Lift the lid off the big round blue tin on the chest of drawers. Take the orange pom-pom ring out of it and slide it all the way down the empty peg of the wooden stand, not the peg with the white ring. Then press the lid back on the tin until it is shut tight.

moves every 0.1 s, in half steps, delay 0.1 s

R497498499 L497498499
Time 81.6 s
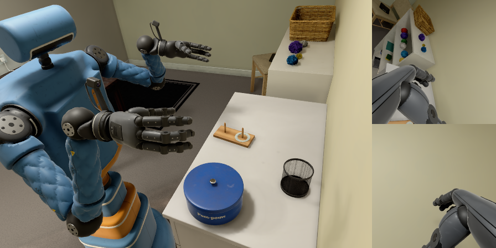C538 R488573354594518529533472410096t517487622i529606624m506607625r482607621e414646350 L503591487572507431437466430096t517513622i529394624m506393625r482393621e445644542

Lm500502500
Lm500519499r501511502
Lm500544486r504542495
Li500501500m500554464r505562468
Lm500540458r503550450
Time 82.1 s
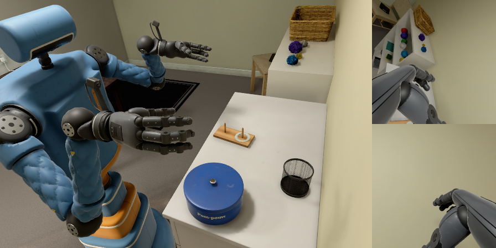C538 R489573354594518529533472410096t517487622i529606624m506607625r482607621e414646350 L503591487572507431437466430085t517513622i529394624m506429616r485425620e445644542

Lm500517471r501522458
hold
Lm500501494r500501493
Lm500500495r500499495
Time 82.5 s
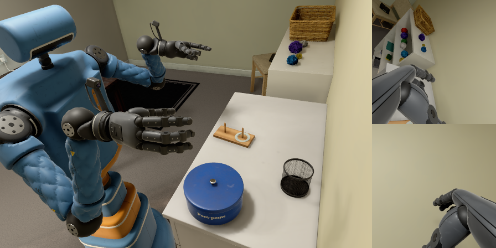C538 R488573354594518529533472410096t517487622i529606624m506607625r482607621e414646350 L503591487572507431437466430071t517513622i529395624m506456579r487461571e445644542

Rm500498500
Rm500481499r501490501
Rm500456486r504458495
Ri500499500m500446464r505437468
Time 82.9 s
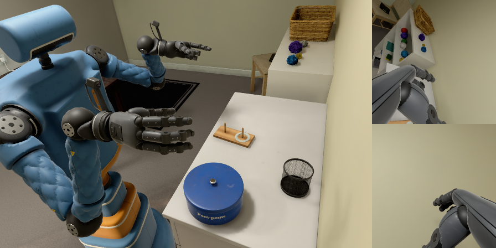C538 R489573354594518529533472410096t517487622i529606624m506593624r483599622e414646350 L503591487572507431437466430071t517513622i529395624m506456575r487460567e445644542

Rm500460458r503451449
Rm500483471r501479456
Rr500497478
Rm500499494r500500492
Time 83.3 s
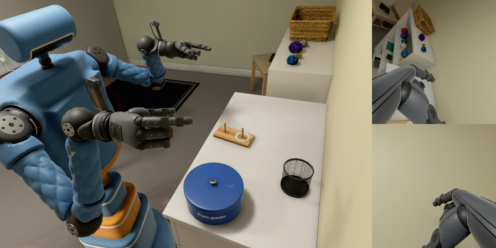C538 R488573354594518529533472410071t517487622i529605624m506544581r487540571e414646350 L503591487572507431437466430071t517513622i529395624m506456575r487460567e445644542

Ri500499501m500500495 Li500501501
R497506495499498506500t500506502i499489502 L499502487504504500500t500494502i499511502
R497522488499496513500t500511502i498484500 L498512463511508502500t500489502i498516500
R497542476497494521500t500512501i499487498 L501524438519512504500t500488501i499513498
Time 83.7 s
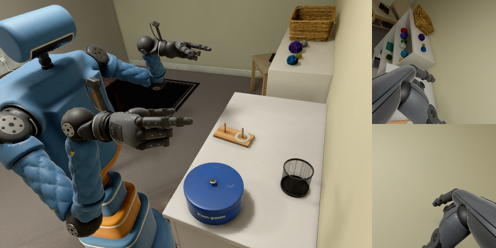C538 R488574354593521530535472411064t517490623i528597625m506544575r487540567e413646349 L503592485571509430436468431064t517510623i528403625m506456575r487460567e446644541

R497558466494492528500t500511499i499490492 L502532418525518505500t500489499i499510492
R496564464493490533500t500510494i499489486 L502534406528522506500t500490494i499511486e525488465
R496566464493490533500t500512487 L501536405528522506500t500488486i499511487e527484461
R497566466493490533500t500511485i500497493 L501538405529520508500t500489486i499510493e526486452
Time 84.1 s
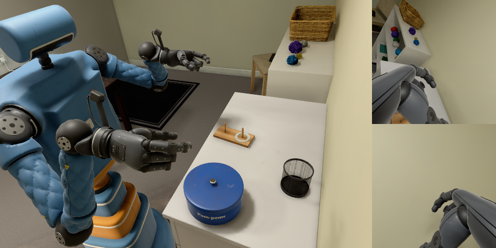C538 R488588347584542534546477414038t517507620i527579613m506544575r487540567e406647342 L504600466560526424428478435038t517493620i527421613m506456575r487460567e451642533

R499566465494490535500t500506496i500498499 L501538405530520507500t500490490i499509498e524484449
R499566465494490535500t500508501i499490496m500500497r500500498 L501536405529522505500t500490496i499505500e523482447
R499566465493490533500t500499500i500499500m500500499r500500501 L502536406528522506500t500499500i500503499e521482444
R498562468493492530500t501506495i500496498m500500499r500500499 L503536405529522508500t501492498i499510496m500500497r500500498e521480439
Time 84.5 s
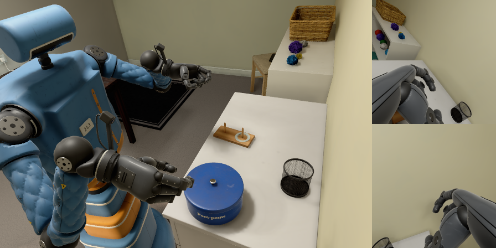C538 R488605339567564538557487419024t517518613i526572608m506544573r487540566e400645336 L504610444547546424419488443020t517480608i526430609m506456575r487460567e456638521

R499558469495492529500t500497496i500505501m500500502r500500501 L502536404529522508500t500497500i500501500m500499500r500500499e518478436
R499548477495494525500 L501538405528522506500t500497499m500500501r500500501e519470438
R499532484495496518500 L501536405528522506500r500500501e522454445
R497516492496498509500i500502500 L503536405528520506500e518452439
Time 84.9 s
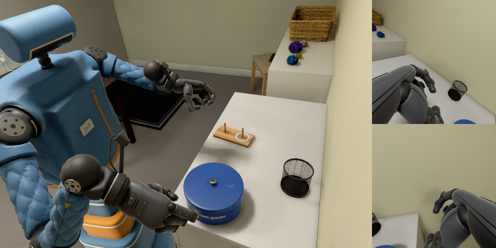C538 R487618332551577538563496423028t517516608i527576609m506544575r487540567e398643332 L504619422531564430411495456015t518476608i526432609m506456575r487460566e461631507

R497502499499498503500 L503536405528520506500e509460425
L501538405528520506500e500466419
L502536404528522506500e496458415
L502534406528520506500e495440418
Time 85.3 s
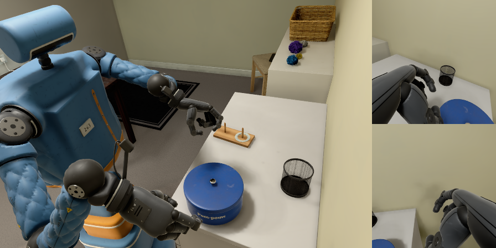C538 R487619331548579539565498424029t517515608i527578609m506544575r487540567e398643332 L504629400518580443405499470016t518476607i526432609m506456575r487460567e461622489

L500534415525518505500e495424425
L502526432519516504500e490432435
L503516453512510504500e485450448
L500506474507506503500e487470465
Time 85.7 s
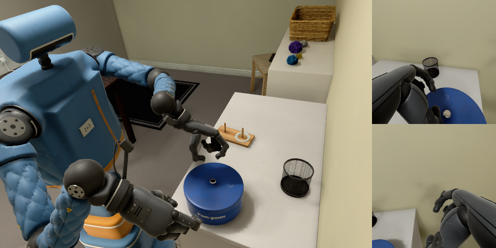C538 R487619331548579538564498424029t517515608i527578609m506544575r487540567e398643332 L505637383508590456402500482016t518476607i526432609m506456575r487460567e459608475

hold
hold
L498498504
hold
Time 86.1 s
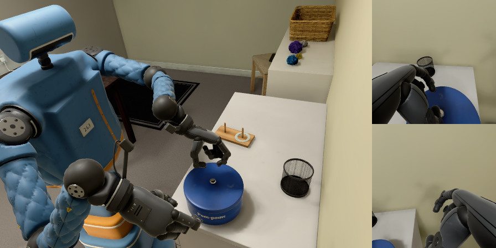C538 R487619331548579538564498424029t517515608i527578609m506544575r487540567e398643332 L505637381506591458401500484016t518476607i526432609m506456575r487460567e458606473

hold
L498496504
R496494505 L496494505
hold
hold
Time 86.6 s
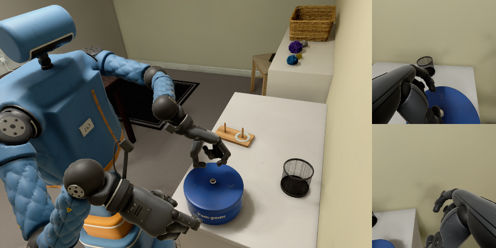C538 R487619331548579539564498424029t517515608i527578609m506544575r487540567e398643332 L505637381506590458401499484016t518476607i526432609m506456575r487460567e458606473

hold
L498522501e500498500
L499548498e500496500
L500560500e498504497
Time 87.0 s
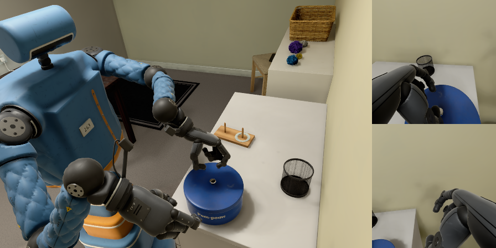C538 R487619331548579539564498424029t517515608i527578609m506544575r487540567e398643332 L505643380506591458401499484016t518476607i526432609m506456575r487460567e459606474

L500558500e494518494
L498548501e493522493
L497536502
L497522502
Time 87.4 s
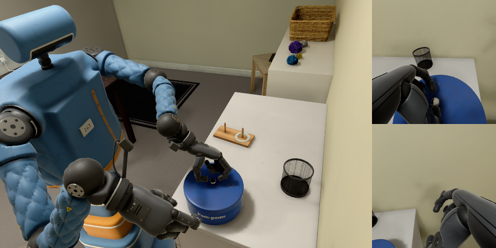C538 R487619331548579539564498424029t517515608i527578609m506544575r487540567e398643332 L505654380506590458401499484016t517476607i526432609m506456575r487460567e458609473

L498516504
hold
L498500504
Lt499500501
hold
Lt500498501i500503500
Lt500495501i500505500
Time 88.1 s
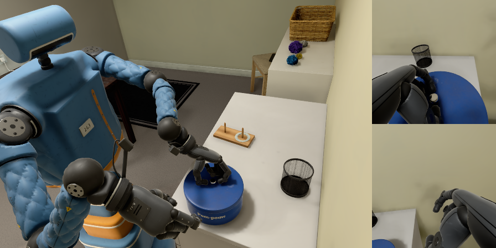C538 R487619332548579539564498424029t517515608i527578609m506544575r487540567e398643332 L505656380506590458401499484015t518476607i526432609m506456575r487460567e457611473

Li500505500
Li499505500
Lt499497500i499505500
Li500500499
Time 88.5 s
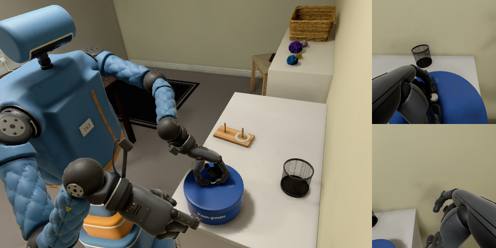C538 R487619332548579539564498424029t517515608i527578609m506544575r487540567e398643332 L505656380506590458401499484010t518473608i525437609m506456575r487460567e457611473

L499502503t499497499i500499499
Lt499496500
hold
Lt499496500
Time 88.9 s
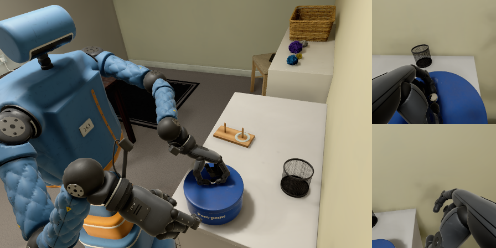C538 R487619332548579539564498424029t517515608i527578609m506544575r487540567e398643332 L505656380506590458401499484007t518471607i525437609m506456575r487460567e457611473

hold
Lt500501500
Lt500498499i500504499m500500499r500500499
Lt500494497i499507497m500500497r500500497
L500500504t500491497i499508496
L499490506m500500497r500500497
L499480506t501491497m500500497r500500497
L499470503i499507497m500500497r500500497
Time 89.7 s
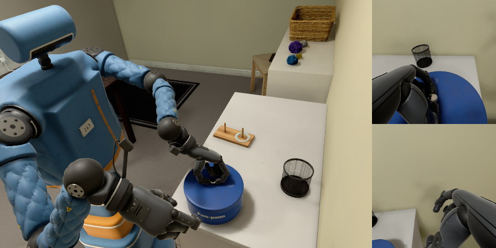C538 R487619331548579539564498424029t517515608i527578609m506544575r487540567e398643332 L505655380506591458401499484005t517469607i525439608m506456571r487460562e458610473

L498468504t502495498i500505498m500500497r500500497
L498456504t502497499i500503499m500500497r500500497
L499444510m500500497e507472503
L507450536500496500500t501495499i499505498m500500497r500499498e518460529
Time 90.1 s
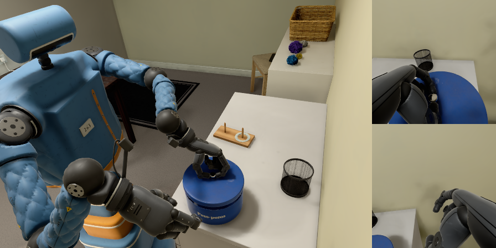C538 R487619331548579539564498424029t517515608i527578609m506544575r487540567e398643332 L505647380506590458401499484005t517469607i525438608m506456567r487460559e458608473

R498496504 L515466564500494500500t501494498m500500497e527466554
L524482586500492500500t501493498i499507497m500499498r500499499
L528494599500490500500t502492497m500499498r500499499
L530500602500488500500i499508496r500499499
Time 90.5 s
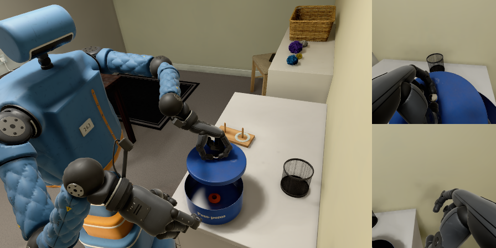C538 R487619332548579539564498424029t517515608i527578609m506544575r487540567e398643332 L511642398510590458403500478005t517469607i525439609m506455564r487458557e465602490

L529500600500488500500t502491497i499509496r500499499
L527498601500490500500
L528498603500490500500
L528500603501488502500e502500577
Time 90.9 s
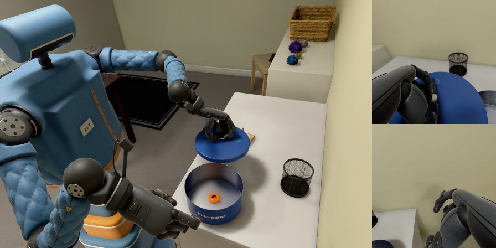C538 R487619332548579539564498424029t517515608i527578609m506544575r487540567e398643332 L518642420513590459405500469005t517468607i525439609m506455563r486457556e468604509

L530500602501488502500e498496575
L529498600500490500500e494498575
L527498601500490500500e490502573
L528498603500488500500e487502568
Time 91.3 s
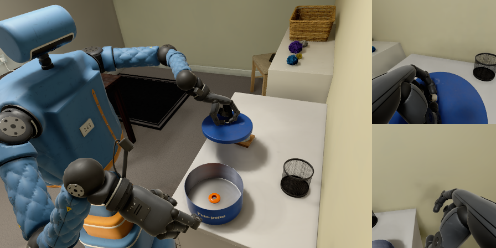C538 R487619332548579539564498424029t517515608i527578609m506544575r487540567e398643332 L525642442516590460408500461005t517468607i525439609m506455563r486457556e467604526

R499498506 L530498602500488500500e484500565
R506510525498502504500 L529498600500490500500e482498561
R513522546497504507500 L529498600500490500500e478500562
R519530564498506508500 L529498600500488500500e478500555
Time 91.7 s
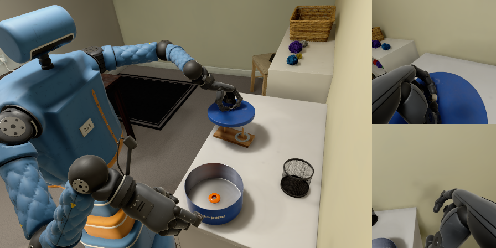C538 R488621335547580537564498423029t517515608i527578609m506544575r487540567e399643333 L531643461519590462411500455005t517468607i525439609m506455563r486457556e464604537

R523538573498506511500 L530500602500488500500e477498550
R525540576498506511500 L529498600500490500500e477500546
R525540576496508509500 L527498601500488500500e476498544
R525540576496508509500 L527498601500488500500e477498538
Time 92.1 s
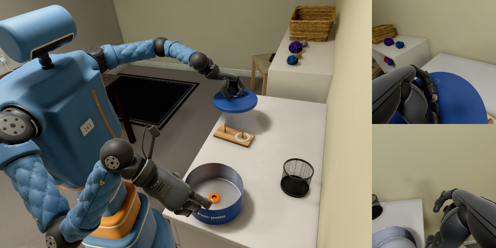C538 R495631353542584533559502419029t517515608i527578609m506544575r487540567e406647342 L539643487523590463416499446005t517468607i525439609m506455563r486457556e457603552

R524540575498506511500 L528498599502490499500e480498532
R523538573499506510500 L526498593502490499500e483500525
R521536570498506508500 L523498580500490500500e487498518
R516528554498504508500 L517498560500492500500
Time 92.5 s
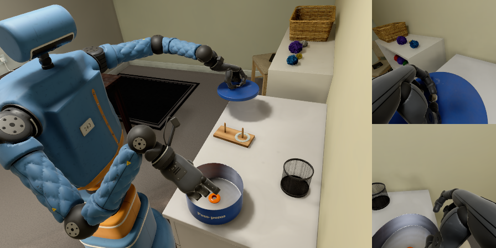C538 R500640369537588530555505416029t517515608i527578609m506544575r487540567e413648352 L546643507525590466420499440005t516468607i525439609m506455563r486457556e452603559

R511520536499502506500 L509498540
R505508518499502503500 L502496518
hold
hold
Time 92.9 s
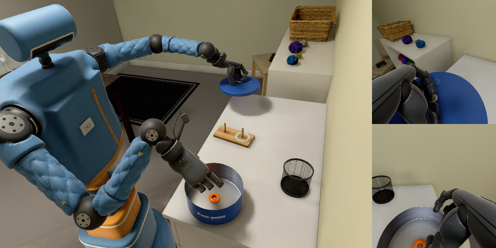C538 R502643374535589528553506415029t517515608i527578609m506544575r487540567e416648356 L547644513526590466421499439005t516468607i525439609m506455563r486457556e451603561

hold
hold
L497498499t503491496
R498498497
R497500495
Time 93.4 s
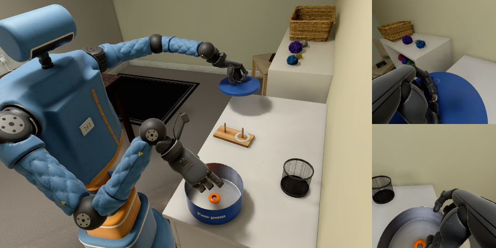C538 R502643374535589528553506415029t517515608i527578609m506544575r487540567e416648356 L547644513526591466421500438005t517468607i525439609m506455563r486457556e451603561

hold
hold
hold
R501516509497500502500
